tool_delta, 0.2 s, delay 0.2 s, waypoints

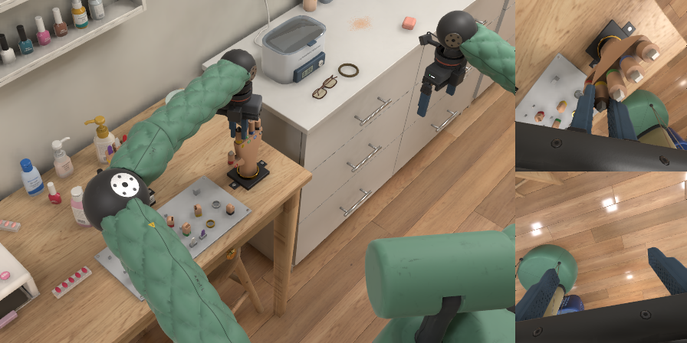R 457 1047 1207, 0 100 0, 73 0 68, 110. L -38 1134 1176, 0 100 -1, 97 0 -23, 17. Base. Camera 1313, 1 74 68, 100 -1 0

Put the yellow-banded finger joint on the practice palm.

R500500500500500500500 L500499500500500499510 B500500500
